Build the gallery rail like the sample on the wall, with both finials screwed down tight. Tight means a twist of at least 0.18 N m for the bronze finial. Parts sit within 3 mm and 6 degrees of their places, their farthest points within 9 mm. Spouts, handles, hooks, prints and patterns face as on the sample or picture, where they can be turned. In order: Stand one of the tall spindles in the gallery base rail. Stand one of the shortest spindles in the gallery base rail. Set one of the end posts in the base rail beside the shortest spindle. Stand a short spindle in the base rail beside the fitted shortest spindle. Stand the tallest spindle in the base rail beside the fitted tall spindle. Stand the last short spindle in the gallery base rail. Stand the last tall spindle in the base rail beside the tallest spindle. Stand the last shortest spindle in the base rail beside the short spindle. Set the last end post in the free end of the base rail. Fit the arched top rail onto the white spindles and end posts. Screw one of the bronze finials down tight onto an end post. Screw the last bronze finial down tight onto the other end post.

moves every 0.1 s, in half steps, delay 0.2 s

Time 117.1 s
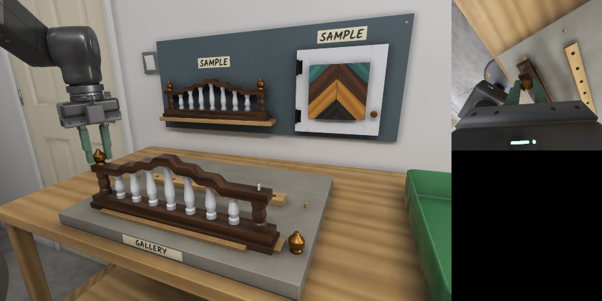C517 R429547394500600500583500556026e421444313

R501500498500610500500
R501500498500612500500
R499500498500612500500
R499500498500612500500
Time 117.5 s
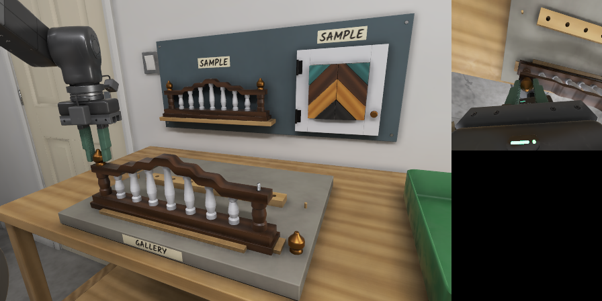C517 R429547394500600500597500477026e421444313

R500500500500608500500
R500500500499582502500
R500500500500554500500
R500498500500542500500
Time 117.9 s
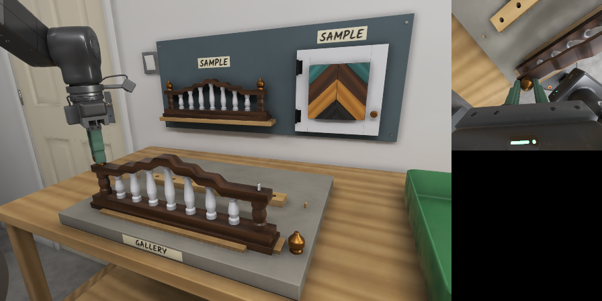C517 R429547393500600500549500413026e421444313

R501498498500540500500
R501500498500538500500
R501500498500544500500
R501500498500570500500
